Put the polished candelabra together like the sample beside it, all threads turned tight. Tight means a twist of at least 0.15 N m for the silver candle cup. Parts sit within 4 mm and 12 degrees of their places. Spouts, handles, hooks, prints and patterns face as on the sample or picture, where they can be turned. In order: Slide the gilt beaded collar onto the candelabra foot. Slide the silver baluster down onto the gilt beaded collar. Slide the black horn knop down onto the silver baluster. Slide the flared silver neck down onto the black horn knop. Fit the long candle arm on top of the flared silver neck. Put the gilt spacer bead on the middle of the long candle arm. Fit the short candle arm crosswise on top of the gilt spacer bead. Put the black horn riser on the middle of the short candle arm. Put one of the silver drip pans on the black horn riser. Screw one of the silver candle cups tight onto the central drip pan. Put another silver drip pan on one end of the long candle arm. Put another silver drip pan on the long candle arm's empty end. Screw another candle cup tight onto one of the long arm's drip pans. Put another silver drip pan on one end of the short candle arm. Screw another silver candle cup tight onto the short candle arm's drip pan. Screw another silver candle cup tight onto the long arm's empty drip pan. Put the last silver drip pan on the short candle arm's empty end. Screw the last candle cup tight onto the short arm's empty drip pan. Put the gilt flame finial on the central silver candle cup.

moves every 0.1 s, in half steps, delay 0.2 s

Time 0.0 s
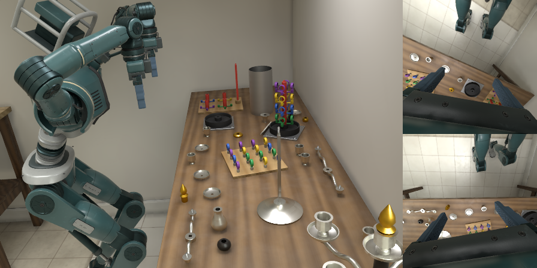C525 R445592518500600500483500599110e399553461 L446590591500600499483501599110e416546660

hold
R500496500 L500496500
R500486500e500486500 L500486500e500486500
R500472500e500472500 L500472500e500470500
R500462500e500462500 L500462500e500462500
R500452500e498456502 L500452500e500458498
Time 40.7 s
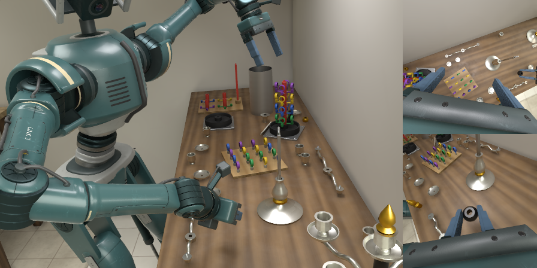C525 R508636435539568562585500447032e425571367 L543570517534591475440500420110e497530601

R546410537
R546412537e547454513
R548412537
R548412537
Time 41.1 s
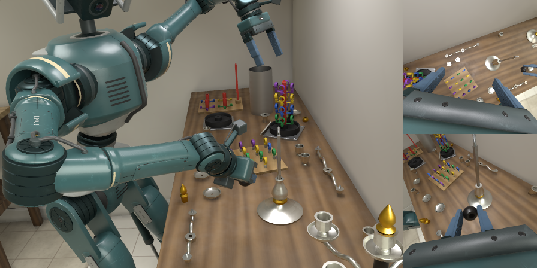C525 R518616443539568562585500447032e435562369 L543570517534591475440500420110e497530601

R544414537
R542420534
R534438526500500500500
R523458517
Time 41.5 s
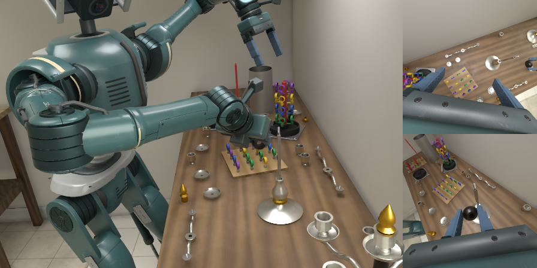C525 R528597452539568563585500447032e445553374 L543570517534591475440500420110e497530601

R510478507
R502494502
hold
hold
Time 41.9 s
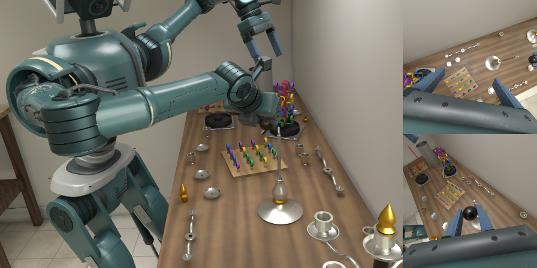C525 R531591454539568563585500447032e448551376 L543570517534591475440500420110e497530601

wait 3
R492494492496500502500
R481494483492502504500
R473524476484502507500
R468560472475502511500e492482498
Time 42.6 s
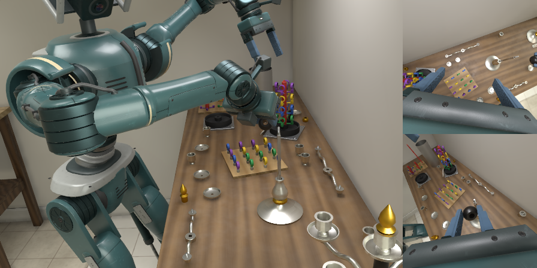C525 R529590452538570560584500447032e447549376 L543570517534591475440500420110e497530601

R468578470471504514500e498476504
R466582468469504514500e504484506
R466582466467504514500e508488508
R464582468469504514500
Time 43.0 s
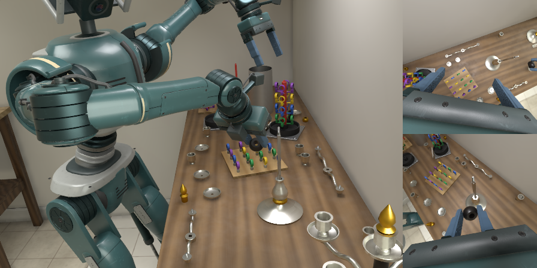C525 R522606445532584543583496445032e446546376 L543570517534591475440500420110e497530601

R464580468469502512500
R464580466467502512500
R464580466467502514500
R466578466469502514500
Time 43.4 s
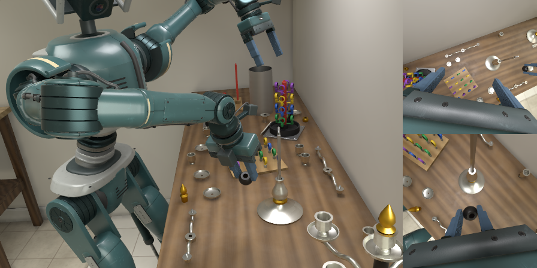C525 R514624438525595520583490445032e450545379 L543570517534591475440500420110e497530601

R466576466469502512500e533506524
R466574468471500512500e536512526
R470564474477500509500e521534509
R477554479484500507500e512542503
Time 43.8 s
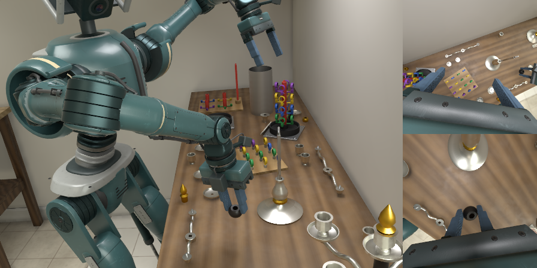C525 R507641430515599496583485447032e457547384 L543570517534591475440500420110e497530601

R483548485492500502500e504536498
R489544491e500538496
R494542496e496544492
R498536498e498538496
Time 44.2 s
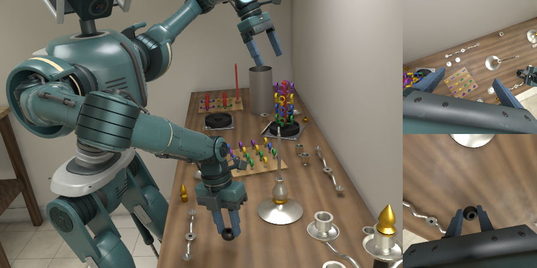C525 R503652427512599488584483448032e458556383 L543570517534591475440500420110e497530601

R500524498
R500514500
R500510502
R500510502
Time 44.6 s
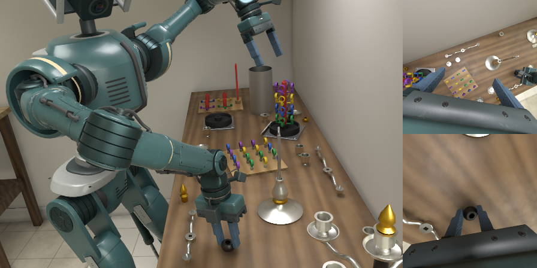C525 R502658426513599488584483448032e458562383 L543570517534591475440500420110e497530601

R500510500
hold
hold
R500510500502500502517
hold
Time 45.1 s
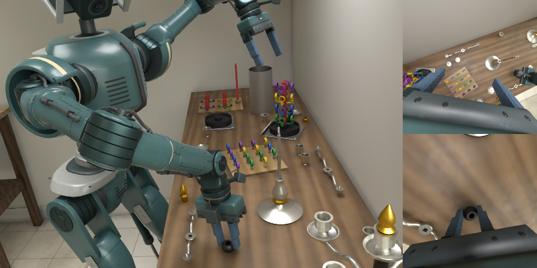C525 R502658426513598488584482448032e458562383 L543570517534591475440500420110e497530601

hold
hold
hold
hold
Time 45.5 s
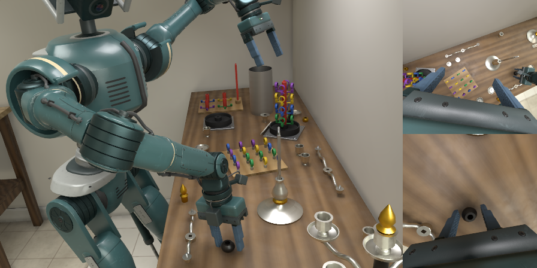C525 R503659426512599488584483448049e458562383 L543570517534591475440500420110e497530601

hold
R496472502500500500508
R492446504
R498454506512500493500
R500478506523500491500
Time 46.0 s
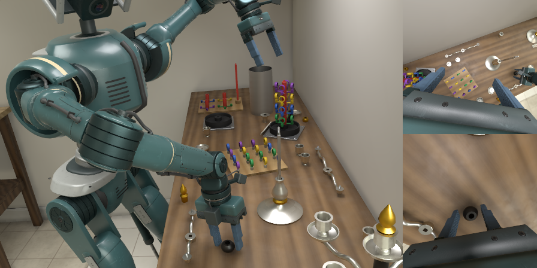C525 R502655427512599489584483448056e457559382 L543570517534591475440500420110e497530601

R502486506531500488500
R502488506533500488500
R502488504533498486500
R504488504535498486500
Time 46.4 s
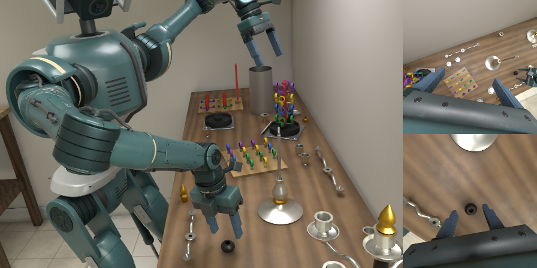C525 R502650428519598507583487445057e446560374 L543570517534591475440500420110e497530601

R504492502535498486500
R502494498535496486500
R504494496535496486500
R504496496533498486500
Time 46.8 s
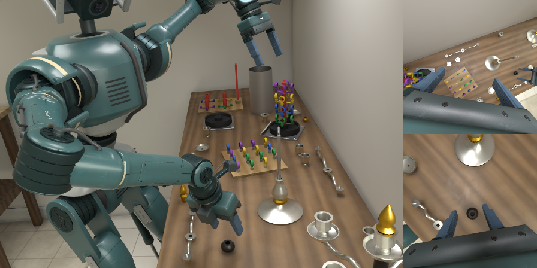C525 R502648428529590532583494444057e433564368 L543570517534591475440500420110e497530601

R504498496529498486500
R504498496523496489500
R502498498519496489500
R500500500518496491500
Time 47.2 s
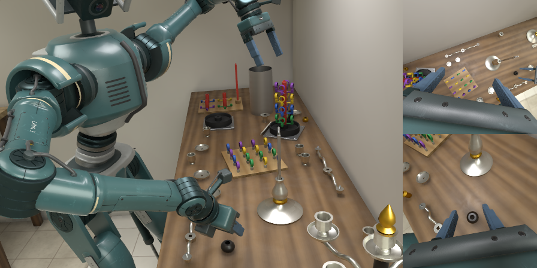C525 R503647427536576553584499445057e424571366 L543570517534591475440500420110e497530601

R500500498512498495500
hold
hold
hold
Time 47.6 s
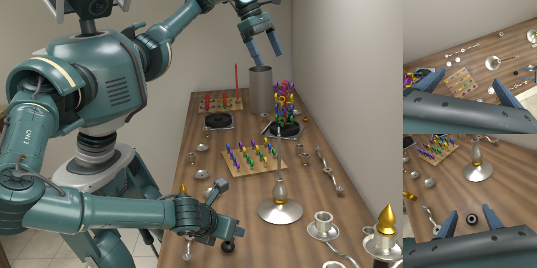C525 R503647427539568562585500447057e420575366 L543570517534591475440500420110e497530601

hold
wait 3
R496524498
R492544496
R494544496
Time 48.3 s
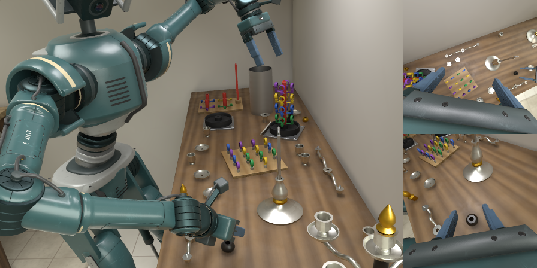C525 R503648427539568562585500447057e420576366 L543570517534591475440500420110e497530601

R500536498
R500528500
R500520500
R500510498
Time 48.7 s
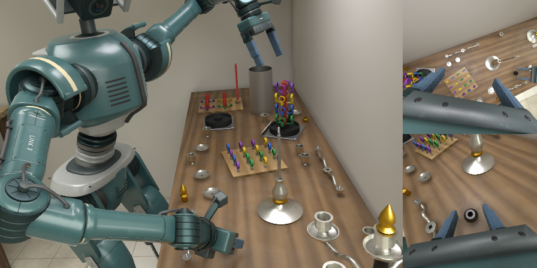C525 R502657427538568562585501447057e421581368 L543570517534591475440500420110e497530601

hold
R500500500
hold
hold
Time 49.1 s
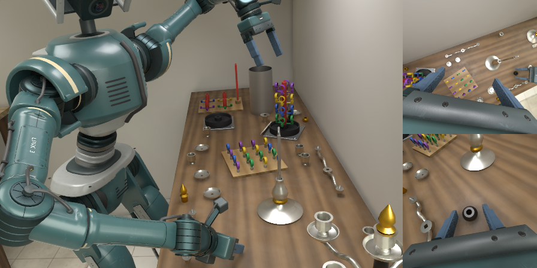C525 R502659427538568562585500447057e421582368 L543570517534591475440500420110e497530601

hold
R500500500500500498460
R500500500500500498460
R500500500500500500460
R500500500500500502460
R500500500500500500464e506494500
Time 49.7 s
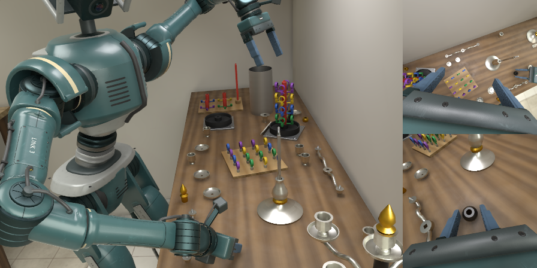C525 R502659427539568562585500447036e421582368 L543570517534591475440500420110e497530601

hold
hold
hold
R502472504
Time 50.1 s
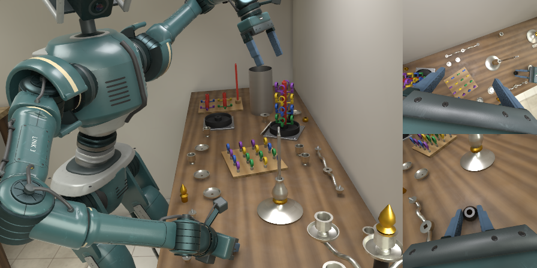C525 R502659427539568562585500447033e422581368 L543570517534591475440500420110e497530601

R508442508
R515432513
R521434521
R532426528
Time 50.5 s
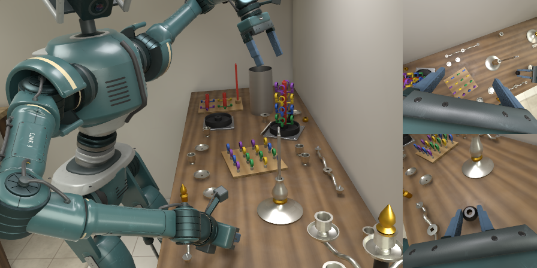C525 R503649429539568562585500447033e422575367 L543570517534591475440500420110e497530601

R538418536
R540414540
R542412540e545450509
R544410541e545450511
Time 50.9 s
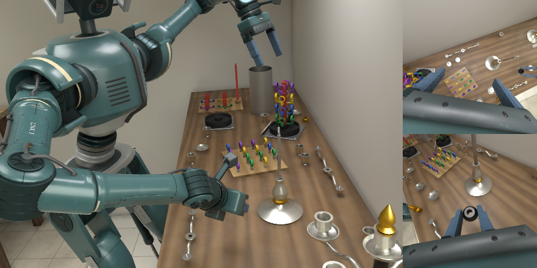C525 R512631436539568562585499447033e429567367 L543570517534591475440500420110e497530601

R544412541
R544412539
R544410539500500500500
R542414538
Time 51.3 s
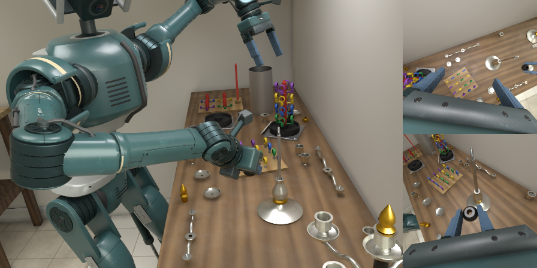C525 R522611445539568562585500447033e439557371 L543570517534591475440500420110e497530601

R540420536
R532438528
R521458519500500500500
R511478509
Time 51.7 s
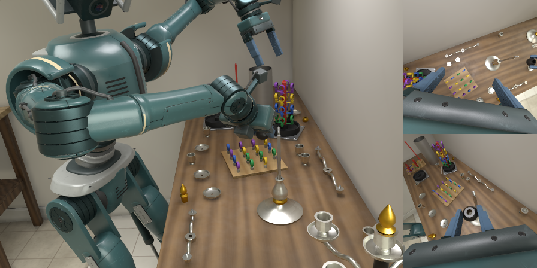C525 R530594453539568562585500447033e447549376 L543570517534591475440500420110e497530601

hold
hold
hold
hold
hold
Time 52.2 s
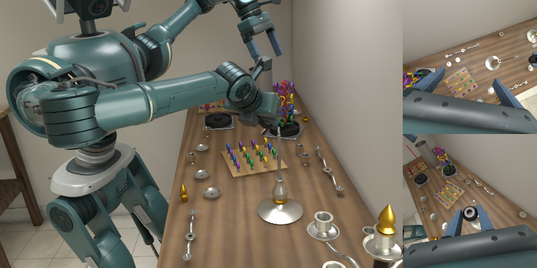C525 R531591454539568562585500447033e448548377 L543570517534591475440500420110e497530601

hold
R521504517e523494517
R540508534
R540510536
R529510524
R517512513
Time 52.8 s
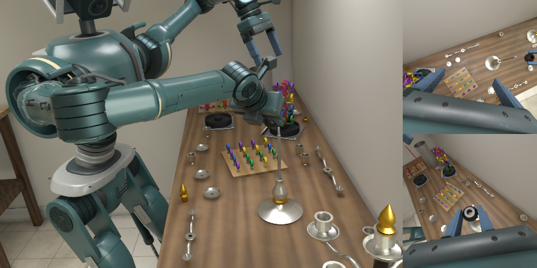C525 R537592459539568562585500447033e455548382 L543570517534591475440500420110e497530601

R506518506
R502524502
R500526500
R500528498
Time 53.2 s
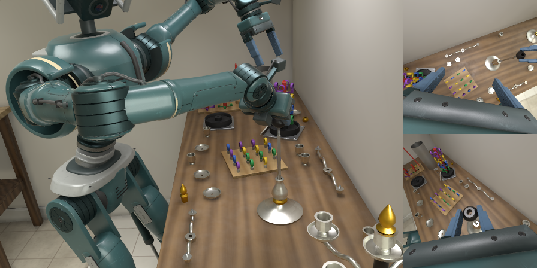C525 R540596462539568562585500447033e458550384 L543570517534591475440500420110e497530601

R500532498
R500542500
R500554500
R500570500
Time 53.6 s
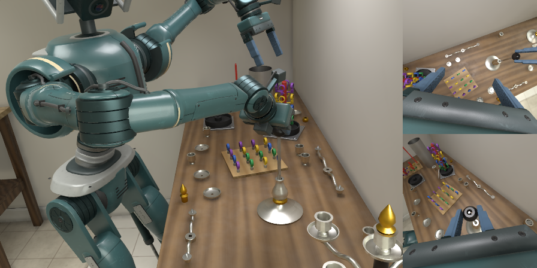C525 R540603461539568562585500447033e458554384 L543570517534591475440500420110e497530601

R502580500
R502586500e511544509
R500580502e509540510
R500562502e504536508
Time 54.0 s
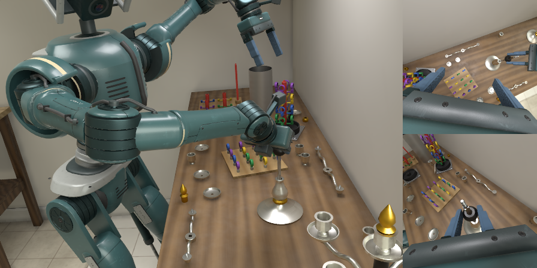C525 R540619461539568562585500447033e460563385 L543570517534591475440500420110e497530601

R502544500e502528506
R502530500e504516506
R502522500
hold
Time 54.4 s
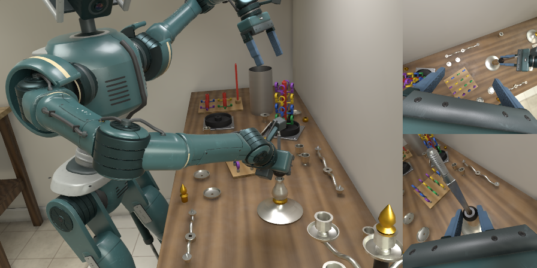C525 R540632461539568562585500447033e461569386 L543570517534591475440500420110e497530601

R502508500
hold
hold
R502508500500500500516
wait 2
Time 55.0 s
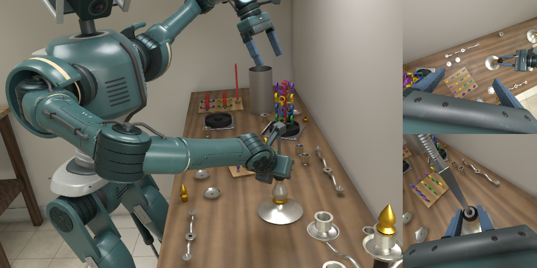C525 R540633461539568562585500447033e461570386 L543570517534591475440500420110e497530601

hold
hold
hold
hold
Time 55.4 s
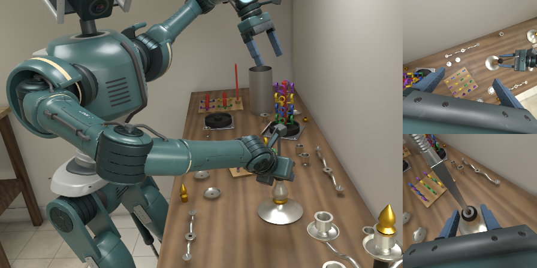C525 R540634461539568562585500447049e461570386 L543570517534591475440500420110e497530601

hold
R489476485500500500511
R482452473
R484438473
R487432483
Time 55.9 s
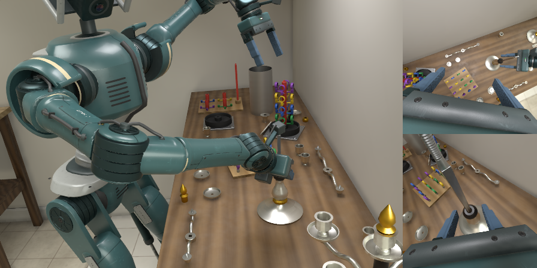C525 R538628458539568562585500447060e458567383 L543570517534591475440500420110e497530601

R494418492
R500404498
R500398500
R500396502e492442500
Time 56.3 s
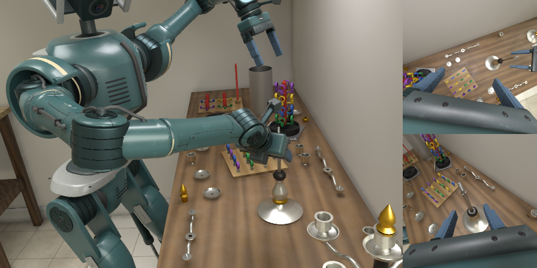C525 R537610456539568562585500447060e454558380 L543570517534591475440500420110e497530601

R500400500
R500406500
R500428500
R500452502
